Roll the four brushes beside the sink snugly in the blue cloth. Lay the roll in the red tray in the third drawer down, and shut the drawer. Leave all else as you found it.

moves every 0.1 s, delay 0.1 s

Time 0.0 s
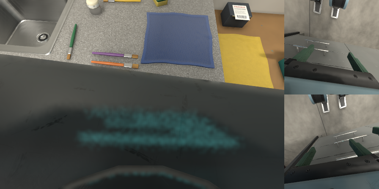C570 R525682288500600499401500514110e555625217 L473689293499600500401499515110e436624226 E508570

hold
E499490
E498465
E496436
E495418
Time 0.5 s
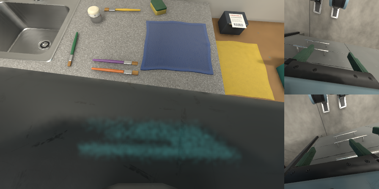C563 R524683287500600499401500513110e555626216 L473691291499600500401499514110e436625224 E508563

E495423
E497448
hold
hold
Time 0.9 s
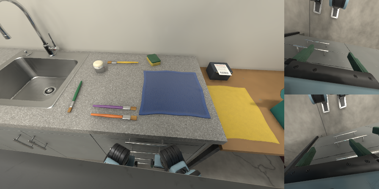C548 R523688284500600499401500512110e556631214 L472695287499600500401499512110e436630220 E507548

hold
hold
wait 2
R513488487499494500460 L494486487499507500460
R526475474498488500460 L488471474497514500460
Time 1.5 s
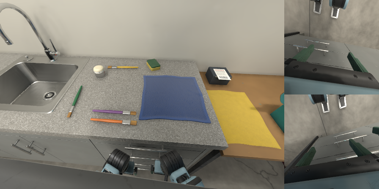C547 R524687283500600499401500511110e558631212 L472694286499600500401500513110e435630218 E507547

R531471467497485501460 L487466468496517500460
R530471468497485501460 L488465469496518500460
R527468472497485501460 L491461477497516499460
R522467478497486500461 L494459485497514499472
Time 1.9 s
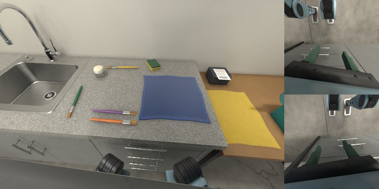C547 R537675270499600496401499489055e572628202 L466679274499600495407501538057e425628211 E507547

R513472487497489500500 L498467493497510500500
R506479495497493500500 L500476499497506500500
R501481501498495501500e512499514 L503480503499505499500e490503520
R499481502499495501500e534494527 L504481502499504499500e458501546
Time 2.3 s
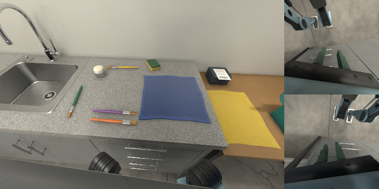C547 R541663265499600492403497475024e578627204 L466666271500600492413504549036e422629216 E507547

R500481501499496501500e546488536 L502481501499504499500e442494567
R500478501498495501500e548482544 L500477501498505500500e446485576
R499468502498492502500e548475555 L501468500497507499500e459477581
R500461502497490502500e542470559 L501462500496508499500e472471580
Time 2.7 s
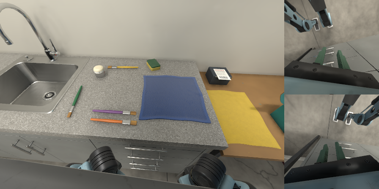C547 R542654266499600491406496467024e599620223 L467656272500600491417505556036e401623247 E507547

R500457502496489503500e534466559 L502457501496509499500e484467575
R499452502496489503500e526462559 L503452502496510499500e494464570
R500450502496488502500e519461555 L503450502496511499500e502462563
R500448502496487502500e513460551 L503449502496511499500e507461557
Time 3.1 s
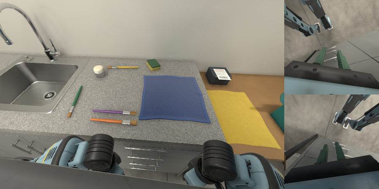C547 R542634267498599487413492452024e610604248 L468637273499599487426508567036e397608277 E507547

R502449504496487503500e511456545 L503449504496511499500e508458551
R505451506496487503500e513450539 L504450506496512498500e508452547
R511454509498486502500e518445528 L503454511497513498500e504449540
R517459513501485502500e521443515 L500460517498513499500e499449531
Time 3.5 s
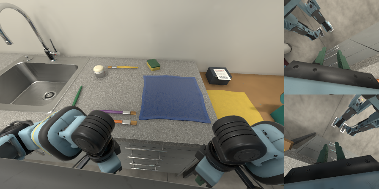C547 R544613269499598482424487436024e617583264 L469615275499598483439513578036e400588298 E507547

R524463517503485501500e526442500 L498466524501514499500e494450522
R531467520504484501500e528444488 L497471529503516498500e491453515
R535469522504484501500e527449479 L497475534504517498500e488453510
R536471523504484501500e523460475 L496478538504516498500e486452506
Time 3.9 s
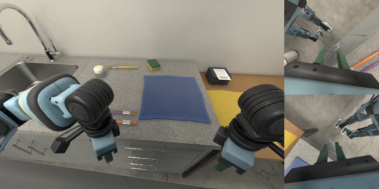C547 R556597277501599486442489420024e628559260 L468601286497599485459512590036e397567305 E507547

R537470524505483501500e517473475 L495479540505516498500e486452502
R537471524505483501500e513484477 L495480540505517498500e488460499
R537471524505484501500 L495479540505517497500e493473498
R537471524505484501500e508487482 L495479539504517498500e494476498
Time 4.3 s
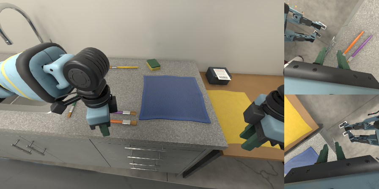C547 R572584287501600493463493407024e634550250 L466592304497600493483507598036e392550305 E507547

R536471524505483501500e507484484 L495479539505517498500e497479498
R535471523505483500500e505486487 L496478539505516498500e499485499
R524482515504489500500 L497487526503511499500
R510493506 L499495510
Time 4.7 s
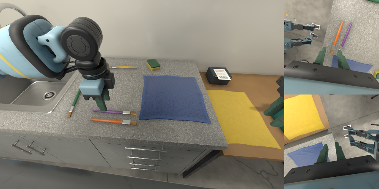C547 R587572297500600499486499401024e636545244 L464583320500600499507501600036e391544305 E507547

L500499501501501500500
hold
hold
hold
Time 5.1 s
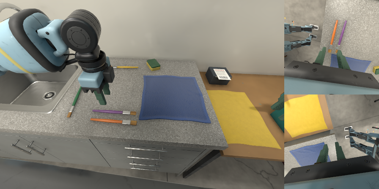C547 R588571297500600500488500401024e637545244 L464582321500600500509500600036e391544305 E507547

R500503500e499505503 L500503500
R500511501499500500500e499519508 L500512500499500500500e502523505
R500520501498500500500e499533512 L500521500498500500500e504543510
R500526501e501535510 L500527500e505550511
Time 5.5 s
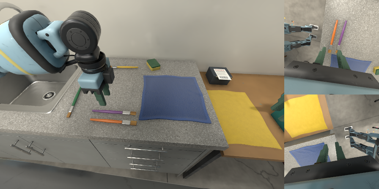C547 R588572296500600499488499401024e636551245 L464584319500600499509501600036e392551305 E507547

R500527500e503529505 L500526500e505547510
R500522499e503523502 L500522500e505541509
R500518499e503520502 L500519500e505536508
R500517499e502519502 L500517500501500500500e506533507
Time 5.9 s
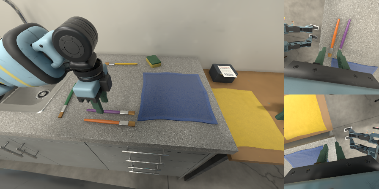C547 R587572289500600499487499401024e636550240 L463583312500600498509502600036e393558302 E507547

R500514500501500500500e502518503 L500513500e505526507
Re501513503 L500505500501500500500e503514506
R500500499 L500499499
hold
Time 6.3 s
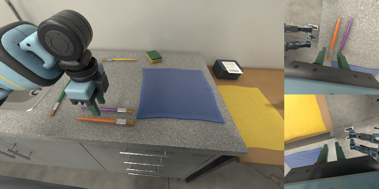C547 R586567285500600500487500401024e636546237 L462578308500600500509500600036e394556300 E507547

hold
hold
R500501500 L500516502e493499496
L500531504e487497493
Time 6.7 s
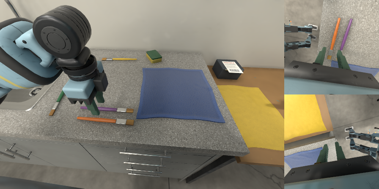C547 R586567285500600500488500401024e636546237 L463579308500600500509500600036e393556300 E507547

L499535505e487496493
L499533504e490496495
L500528502e493501496
L500521501500501499500
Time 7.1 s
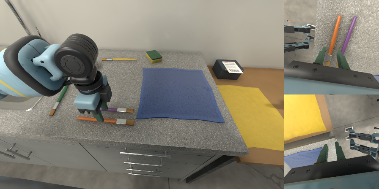C547 R586567285500600500488500401024e636547237 L462594310500600500509500600036e388555298 E507547

L500511501
L500505500500500500500
R500500500
hold
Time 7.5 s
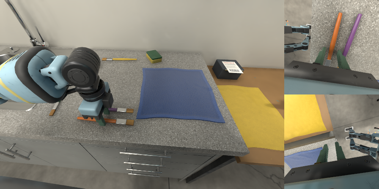C547 R586567285500600500488500401024e637547237 L462598310500600500509500600036e388557297 E507547

hold
L500502500
L500505500
L500506500
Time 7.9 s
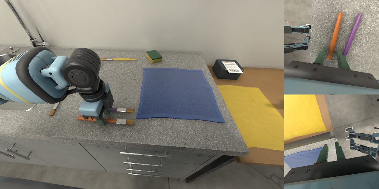C547 R586567285500600500488500401024e636547237 L462599310500600500509500600036e388557297 E507547

L500506500
L500506500
L500506500
L500506500
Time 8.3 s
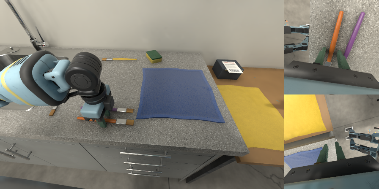C547 R586567285500600500488500401024e636547237 L462601310500600500509500600036e388559297 E507547

L500506500
L500500500
hold
hold
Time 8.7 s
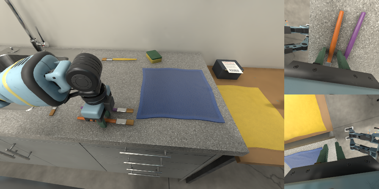C547 R586567285500600500488500401024e636547237 L462601310500600500509500600036e388559297 E507547

hold
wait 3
L500499500500500500464
hold
hold
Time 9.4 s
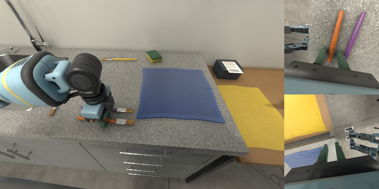C547 R586567285500600500488500401024e636547237 L462601310500600500509500600022e388559297 E507547

hold
hold
hold
L500491500
L500480500
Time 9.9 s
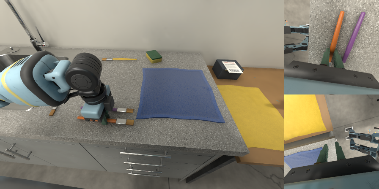C547 R586567285500600500488500401024e636547237 L462601310500600500509500600014e388558297 E507547

L500471500e500482503
L500466500e500472503
L500463500e502468503
L500466499e501468501
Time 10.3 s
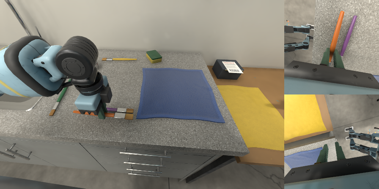C547 R586567285500600500488500401024e636547237 L462588311500600500509500600014e388547298 E507547

L500479499e501478500
hold
hold
L500500501
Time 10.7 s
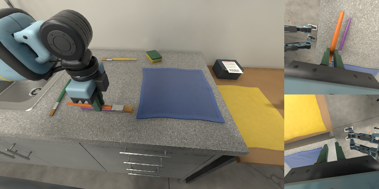C547 R586567285500600500488500401024e636547237 L462580310500600500510500600014e388542298 E507547

B501500499
B508496491
B522490477
B536484462
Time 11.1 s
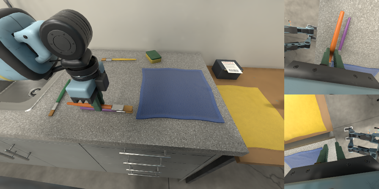C547 R586567285500600500487500401024e639547238 L463580311501600500510500600014e391542302 E507547

B545480452
B547479450
B542481455
B532486465
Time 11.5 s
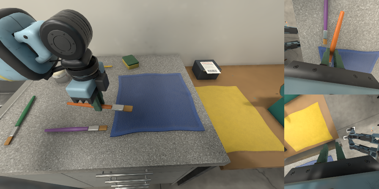C547 R586567285500600499488499401024e638546236 L462580310500600499509501600014e391541301 E507547

B517492480
hold
hold
L498499497
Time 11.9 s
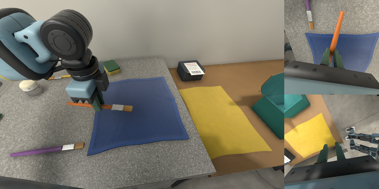C547 R586567285500600499488499401024e636547237 L462580310500600500509500600014e388542297 E507547

hold
hold
hold
hold
